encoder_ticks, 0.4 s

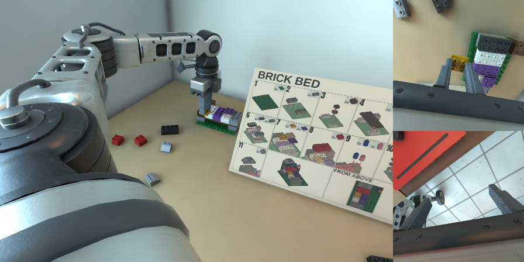R joints 91 1 81 87 90 99 92, 378 -530 184, 0 0 -100, 0 -100 0, 110. L joints 89 75 -94 80 91 -85 118, 432 499 103, -1 -1 -100, 92 39 -1, 25. Torso joints 348. Base. Head 54 40. Camera 89 69 470, 44 62 -65, 81 -58 0
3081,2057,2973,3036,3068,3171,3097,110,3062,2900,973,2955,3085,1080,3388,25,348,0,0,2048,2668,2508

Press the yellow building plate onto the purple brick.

3083,2057,2971,3036,3067,3173,3096,110,3042,2739,964,2718,3104,1103,3371,1,347,0,0,2048,2668,2508
